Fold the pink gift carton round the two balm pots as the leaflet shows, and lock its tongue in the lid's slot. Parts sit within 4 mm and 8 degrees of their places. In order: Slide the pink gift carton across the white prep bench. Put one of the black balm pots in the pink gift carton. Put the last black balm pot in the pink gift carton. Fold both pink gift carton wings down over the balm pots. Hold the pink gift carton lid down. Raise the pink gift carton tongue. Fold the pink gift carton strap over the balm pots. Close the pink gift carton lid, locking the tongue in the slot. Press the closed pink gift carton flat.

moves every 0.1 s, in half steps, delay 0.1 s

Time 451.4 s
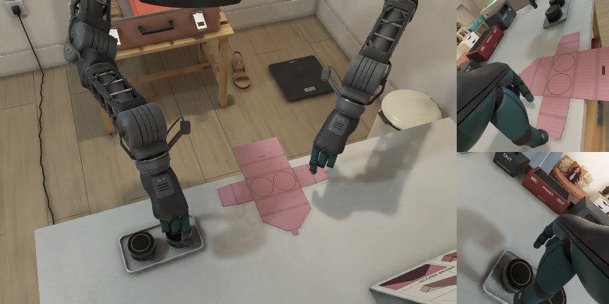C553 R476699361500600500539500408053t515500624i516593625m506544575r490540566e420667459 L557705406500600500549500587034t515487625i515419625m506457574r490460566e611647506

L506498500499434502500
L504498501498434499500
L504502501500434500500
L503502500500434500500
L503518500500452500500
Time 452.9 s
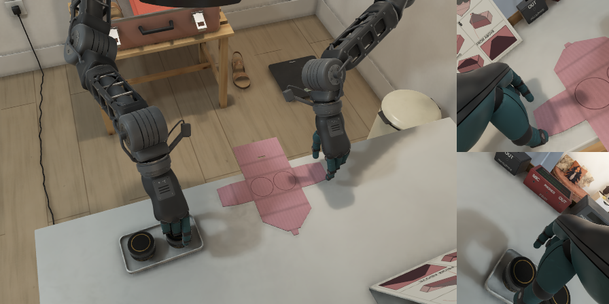C553 R476703362500600500539500408053t515500624i516593625m506544575r490540566e419669460 L559711406500600500468500595034t515487625i515419625m506457574r490460566e608647501

R499536502
R500536500
R500526500
hold
hold
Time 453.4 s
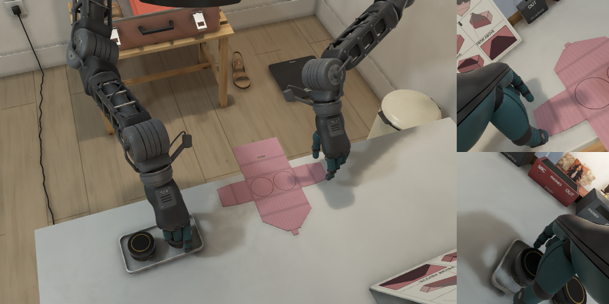C553 R476711362500600500539500408053t515500624i516593625m506544575r490540566e419673461 L559711406500600500468500595034t515487625i515419625m506457574r490460566e608647501

Rt500503500i500496500
Rt500506500i500494500
R500500500i500493500
Rt500506500i500493500
Rt500505500i500494500
Rt500505500i500494500
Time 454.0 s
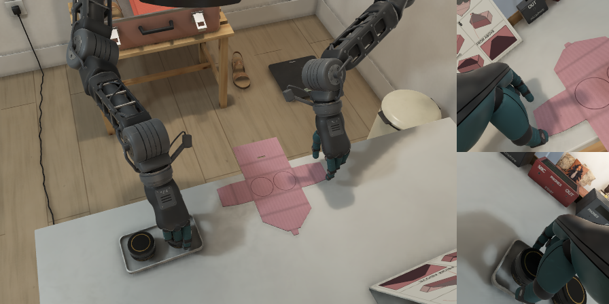C553 R476711362500600500539500408042t515507624i516585625m506544575r490540566e419673461 L559711406500600500468500595034t515487625i515419625m506457574r490460566e608647501

Rt500505500i500494500
Rt500504500
Rt500504500i500495500
Rt500502500i500497500m500500499
Rt500507500i500492500m500500497r500501498
Rt501513499i501487498r500500497
Rt501514499i501486498m500500497r500500497
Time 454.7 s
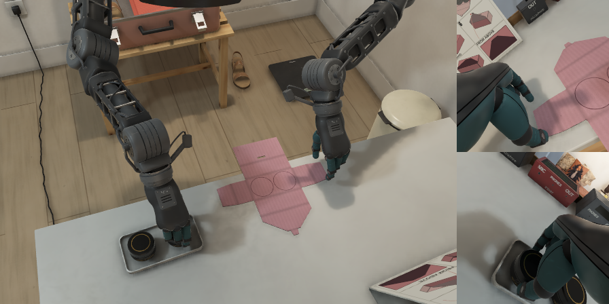C553 R476711362500600500539500408034t515512624i515579625m506544574r490540566e419673461 L559711406500600500468500595034t515487625i515419625m506457574r490460566e608647501

Rt501516498i501485498m500500497r500500497
Rm500500497r500500497
Rm500500497r500500497
Rm500500497r500500497
hold
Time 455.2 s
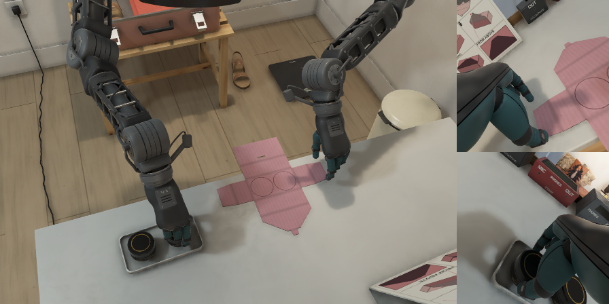C553 R476711362500600500539500408033t515513624i515578626m506544568r490540561e419673461 L559711406500600500468500595034t515487625i515419625m506457574r490460566e608647501

R500480500m500500497r500501497
R502454501
R518446510500494500500m501500497r500501498
R538462523500486500500
R562478538500478500500t500516498i501484497m500501498r500501499e505490497
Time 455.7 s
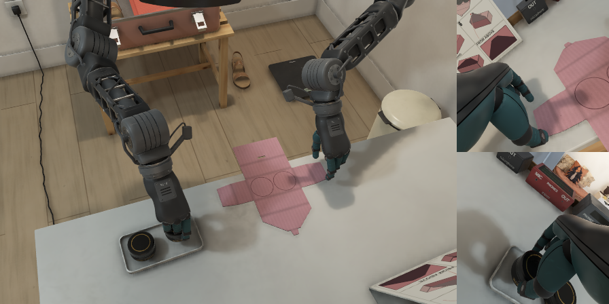C553 R478703363500600500542500409032t515514624i515577626m506544564r490541557e420670460 L559711406500600500468500595034t515487625i515419625m506457574r490460566e608647501

R578492547500472500500e504484495
R586498551500468500500e507480495
R587502552500468500500e512474495
R587500555500468500500e518470495
R587500555501468498500e525466495
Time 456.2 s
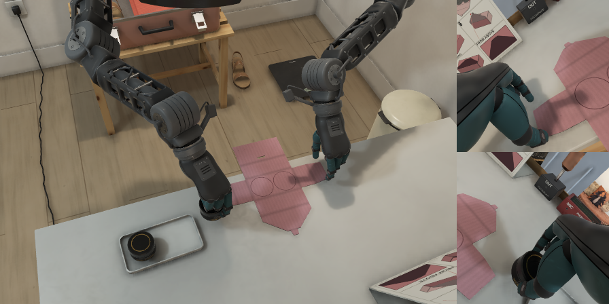C553 R500701376499600499565500424032t515513624i514577625m506545563r490542556e423664459 L559711406500600500468500595034t515487625i515419625m506457574r490460566e608647501

R587502555501468498500e532464496
R587500552501468498500e540464503
R587500552500468500500e550462507
R586500554500468500500e557466510
R581504550500470500500e562474517
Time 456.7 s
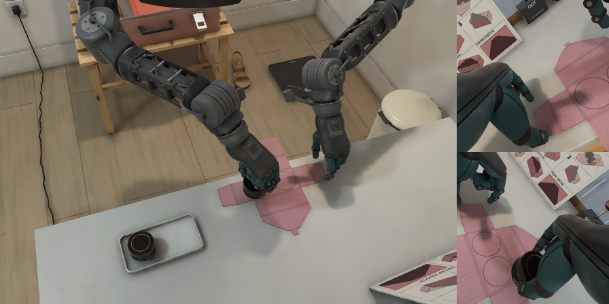C553 R521701389500600500583500444032t515513624i514577625m506545563r490542556e431657459 L559711406500600500468500595034t515487625i515419625m506457574r490460566e608647501

R574510546500472500500e569488521
R552522532500482500500e552502519
R524538515501492498500
R504534501
hold
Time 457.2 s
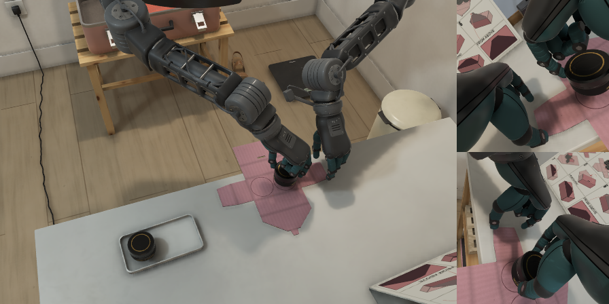C553 R537706399500600500592500462032t515513624i514577625m506545563r490542556e445655464 L559711406500600500468500595034t515487625i515419625m506457574r490460566e608647501

hold
hold
R501506508
R502514515
R502514513
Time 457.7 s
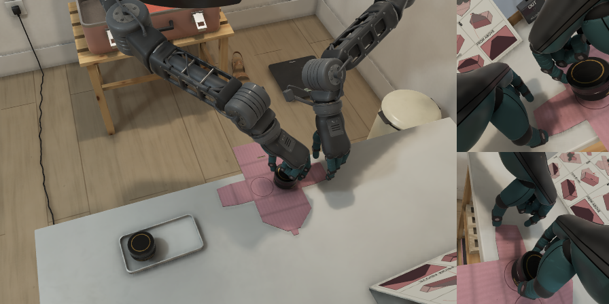C553 R537708399500600500592500462032t515513624i514577625m506545563r490542556e445656464 L559711406500600500468500595034t515487625i515419625m506457574r490460566e608647501

R502510504
hold
R500502500t499512499i502488499r500501499
R500500500t500504500i501496500r500501500
Rt500499500i500501500r500499500
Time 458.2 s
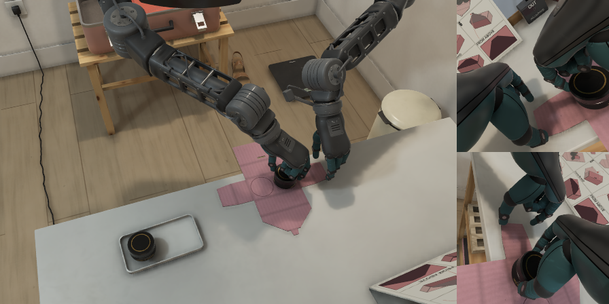C553 R537711401500600500592500462032t514513624i514577625m506545563r490543556e444657463 L559711406500600500468500595034t515487625i515419625m506457574r490460566e608647501

Rt501497500i500503500r500499501
Rt500495500i499505500
Rt501490500i500512500m500499505r500499504
Rt500494500i500509500m500500506r500499505
Rm500500506r500499505
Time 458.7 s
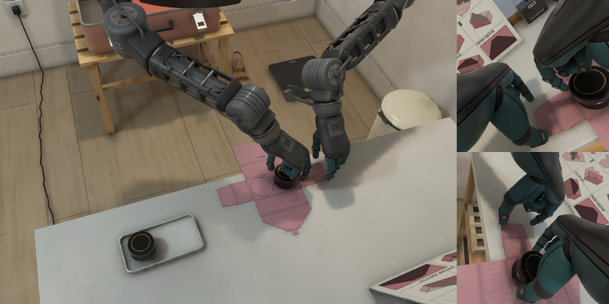C553 R537711401500600500592500462045t515505625i514587626m506544565r490541558e444657463 L559711406500600500468500595034t515487625i515419625m506457574r490460566e608647501

Rt500501500m500500506r500499505
Rm500499505r500499504
Ri500499500m500499504r500500503
Rr500500502
hold
R500496500
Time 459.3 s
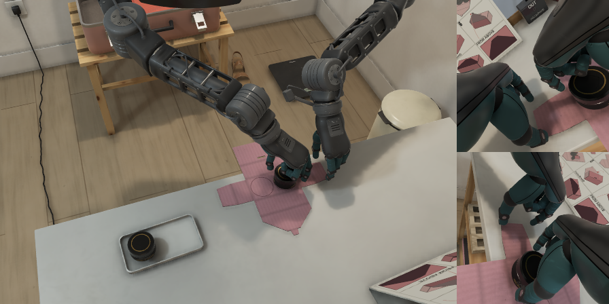C553 R537711401500600500592500462046t515505625i515589626m506543574r490540565e444657463 L559711406500600500468500595034t515487625i515419625m506457574r490460566e608647501

R500470500
R497444497t500495500i500505500
R482442490500506500500
R463456478500510500500
R440476466500516500500e446480479
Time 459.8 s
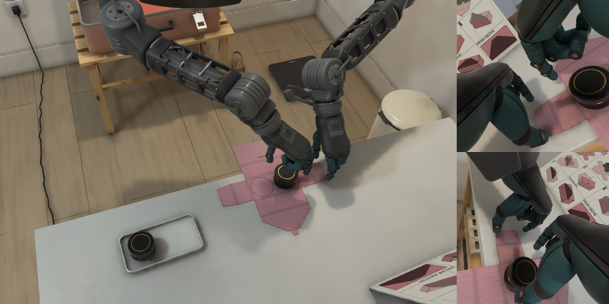C553 R536702400500600500592500460051t515502625i515592626m506543574r490540566e441653462 L559711406500600500468500595034t515487625i515419625m506457574r490460566e608647501

R420492454500522500500
R410498448500524500500
R410500448500524500500
R413500448502524501500
R413500448502524501500
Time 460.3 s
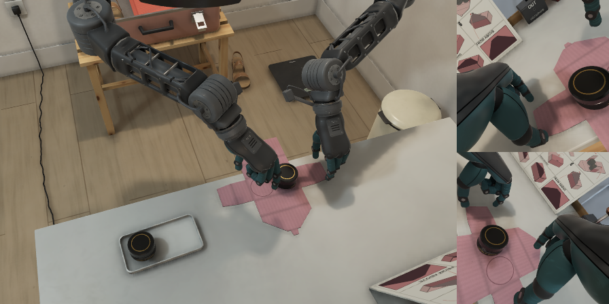C553 R515699388500600499582499443053t515500625i515593626m506543574r490540566e425651457 L559711406500600500468500595034t515487625i515419625m506457574r490460566e608647501

R413498448500524500500e447488496
R412498449500524500500
R412498449500524500500
R413500448500524500500
R413500448500524500500
